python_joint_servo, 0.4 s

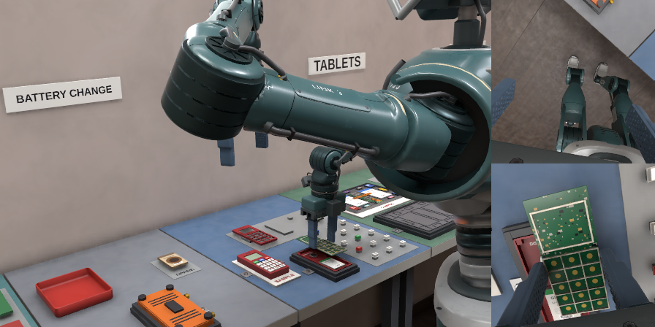R joints 64 61 -96 119 -117 70 -91, 355 -245 870, 4 2 -100, -44 -90 -4, 53. L joints 117 55 -86 123 118 -103 72, 327 202 1211, -1 0 -100, 0 -100 0, 110. Torso joints 477. Base. Camera -45 920 1401, 45 -86 -26, -89 -45 -4
right.servo_j([1.124, 1.071, -1.672, 2.072, -2.038, 1.214, -1.591])
right.gripper.move(0.053)
left.servo_j([2.046, 0.966, -1.499, 2.150, 2.068, -1.795, 1.251])
left.gripper.move(0.110)
torso.move(0.477)
base.move(0.000, 0.000, 0.000)

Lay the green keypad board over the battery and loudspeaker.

right.servo_j([1.109, 0.978, -1.710, 2.121, -2.117, 1.236, -1.434])
right.gripper.move(0.048)
left.servo_j([2.044, 0.967, -1.500, 2.152, 2.065, -1.793, 1.252])
torso.move(0.479)
